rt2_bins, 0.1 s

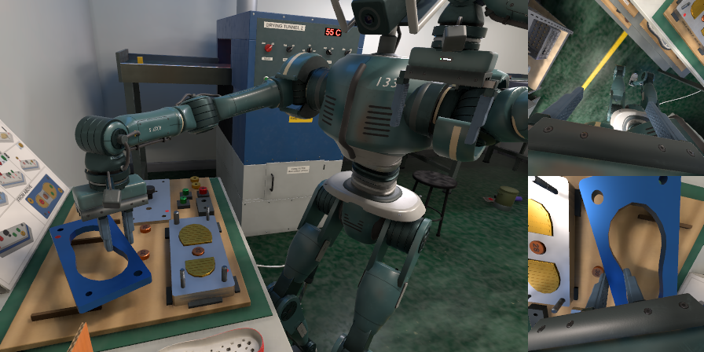R 613 -180 80, 0 0 -100, 100 -6 0, 27. L 215 192 334, 0 0 -100, 0 -100 0, 110. Base. Camera 772 347 444, -66 -63 -40, -71 70 6

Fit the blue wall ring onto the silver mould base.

0 127 129 131 127 127 145 255 128 128 128 128 128 128 0 128 128 128
